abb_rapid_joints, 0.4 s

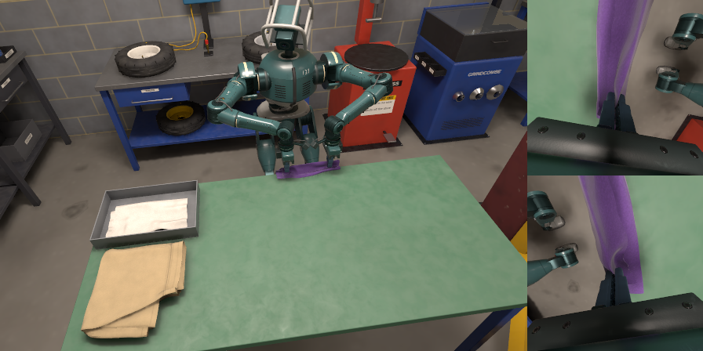R joints 95 31 -99 95 -86 83 -24, 475 -111 844, 1 2 -100, 100 -4 0, 3. L joints 102 24 -109 92 -80 76 -28, 481 84 841, 1 0 -100, -100 5 -1, 4. Torso joints 289. Base. Camera 1525 -349 1823, -72 9 -69, 17 98 -5
T_ROB_R: MoveAbsJ [94.8,31.2,-98.6,95.5,-86.3,82.6,-23.7], vmax, fine, tool0;
T_ROB_R: g_MoveTo 3.1;
T_ROB_L: MoveAbsJ [101.7,24.2,-108.5,91.7,-79.9,76.0,-28.2], vmax, fine, tool0;
T_ROB_L: g_MoveTo 4.2;
Set_torso [289.3];
Set_base [0.0,0.0,0.0];

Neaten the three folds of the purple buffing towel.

T_ROB_R: MoveAbsJ [94.6,30.6,-98.9,93.8,-86.7,82.8,-25.1], vmax, fine, tool0;
T_ROB_R: g_MoveTo 0.0;
T_ROB_L: MoveAbsJ [101.1,23.8,-108.3,89.5,-79.5,76.2,-29.8], vmax, fine, tool0;
T_ROB_L: g_MoveTo 0.0;
